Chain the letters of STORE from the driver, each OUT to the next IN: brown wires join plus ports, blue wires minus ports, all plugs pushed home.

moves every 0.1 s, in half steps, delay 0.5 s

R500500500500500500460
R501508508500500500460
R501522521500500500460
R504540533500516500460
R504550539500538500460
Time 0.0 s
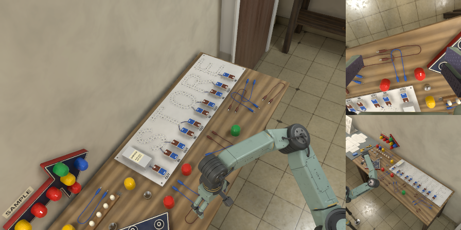C551 R517768363500600500424500435120e591736405

R503552542500556500460
R504548539500564500460
R505542535500566500460
R504540533500566500460
R503540531500568500460e517514511
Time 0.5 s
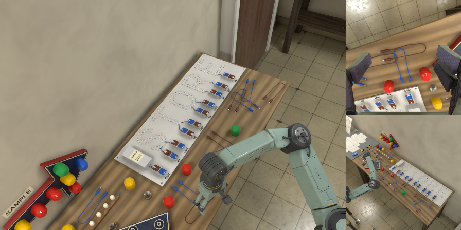C551 R518774368500600500419500441096e594738407

R502540529500568500467e512526515
R503544531500568500500e515520511
R503548531500566500500
R501552532500560500500
R501556532500550500500
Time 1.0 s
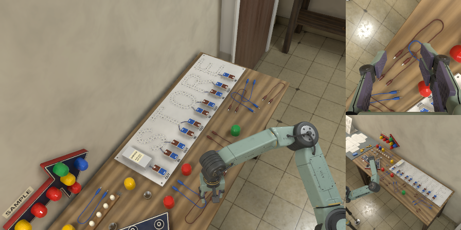C551 R519786378500600500400500498051e601739410

R504552526501532502500
R503542518501514502500
R501524508
R500510504
hold
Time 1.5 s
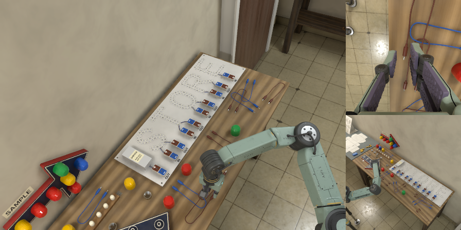C551 R519799386501600499416501554022e605744413

hold
R499502498
R501516497502500499500
R500534496
R500544496
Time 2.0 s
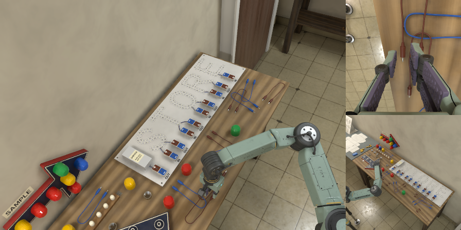C551 R520807389500600500422500562022e607747414

R501546497499502498500
R500536500
R500524500
R502512499
hold
hold
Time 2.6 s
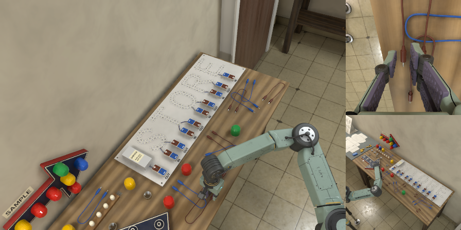C551 R520813388500600501422500562022e606749415

R500506500500500500488
hold
hold
R502506499
hold
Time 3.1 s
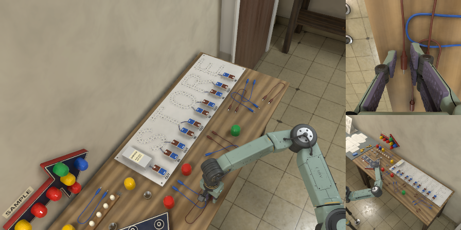C551 R520817388500600500422500563022e606751415

R504504499499498498497
hold
R502504499499500498500
hold
hold
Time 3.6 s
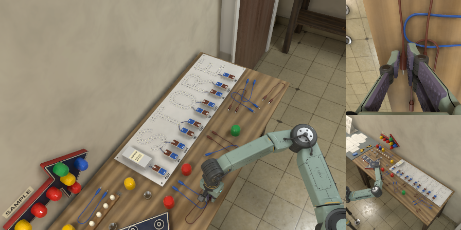C551 R519818389499600501422499563012e606751416

R500484500
R496458501
R491422505
R488396509
R486384509
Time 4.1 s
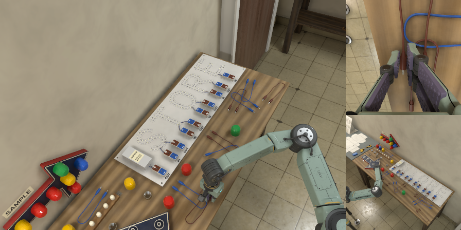C551 R520818389500600501422499563011e606751415

R484376508
R484376508503506503500e480468482
R485380510505514509500e485474484
R485392510509528518500e504466483
R485398510512542527500e515472488
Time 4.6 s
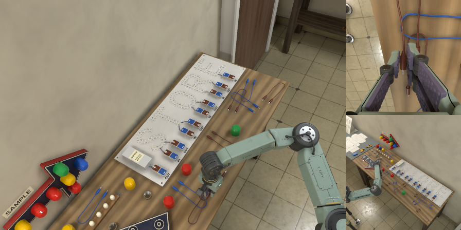C551 R518803390500600500422500563011e605745413

R486406509513552536500e523478493
R486416509513554540500e523490500
R485420510510554543500e523492500
R485422512504552545500e518504504
R491426521501550549500e526504505
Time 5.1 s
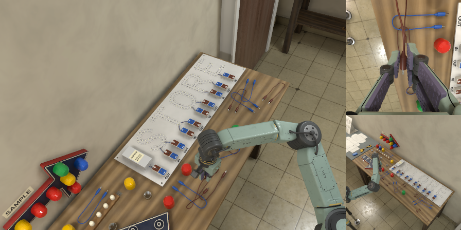C551 R514774392496600503427495568011e603735408

R494430530498550552500e528516513
R500440545494546553500e531532520
R506452562493544554500e543540522
R514468576491540555500
R518478581489536555500
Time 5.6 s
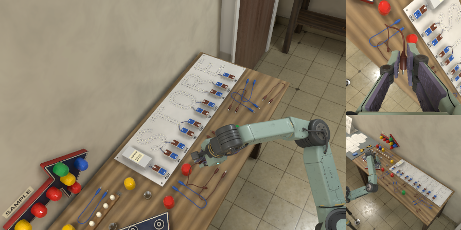C551 R510748395464590524478467592011e608732408

R520490582487530550500
R520500576488522541500e559554514
R516506560492516529500e548540508
R512504538496510518500
R504502518
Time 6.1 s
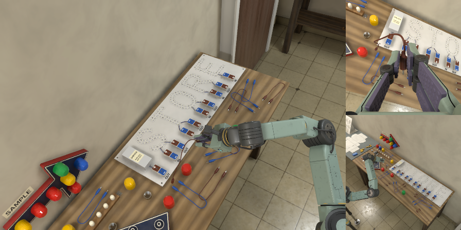C551 R511733408438568540533476591011e619740412

hold
R501500502500500500500
hold
hold
hold
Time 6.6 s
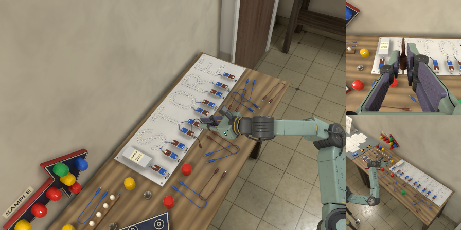C551 R515732426427549548554499584011e633753416

hold
hold
hold
hold
hold
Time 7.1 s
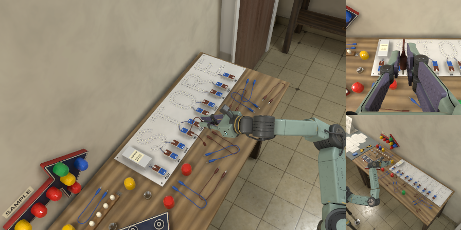C551 R516732427427548548555500584011e633753416

hold
hold
hold
hold
hold
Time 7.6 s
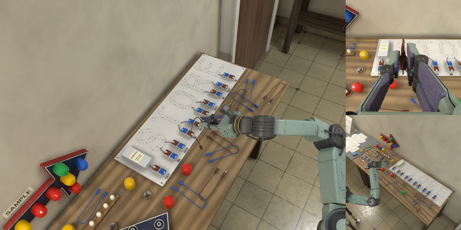C551 R516732427427548548555500584011e633753416

hold
hold
hold
hold
hold
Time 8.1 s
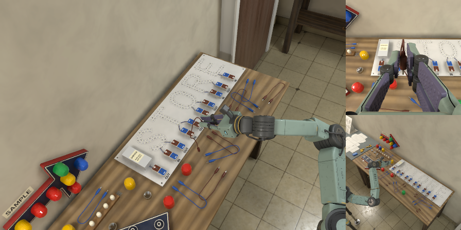C551 R516732427427548548555500584011e633753416

hold
hold
hold
hold
hold
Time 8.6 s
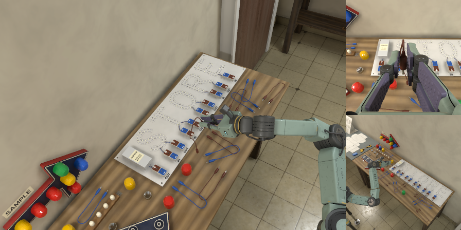C551 R516732427427548548555500584011e633753416

hold
hold
hold
hold
hold
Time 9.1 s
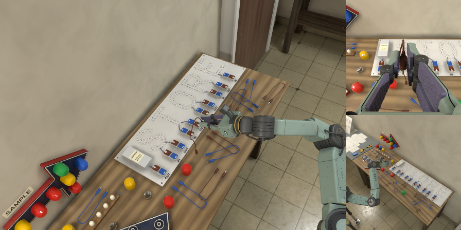C551 R516732427427548548555500584011e633753416

hold
hold
hold
hold
hold
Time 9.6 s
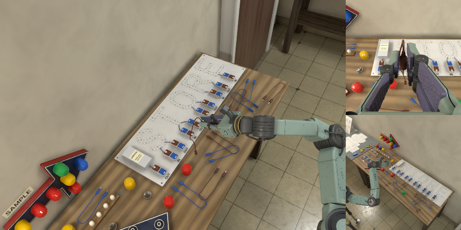C551 R516732427427548548555500584011e633753416

hold
R500504500
R500520500
R498540501
R495570504
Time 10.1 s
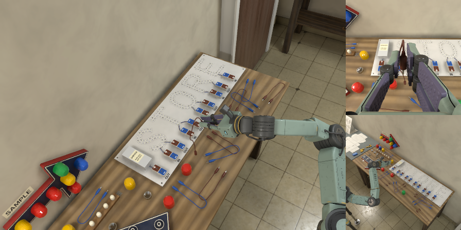C551 R516732427427548548555500584011e633753416

R489596506
R482608513
R473608519
R462606525
R451600529
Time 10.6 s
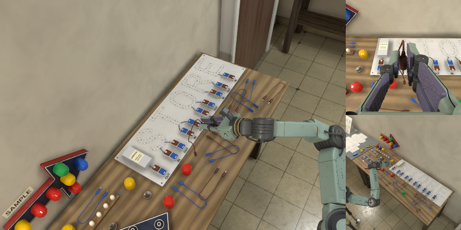C551 R516737427427548548555500584011e634756417

R445592536
R438586539
R431580543
R423572546
R418564548
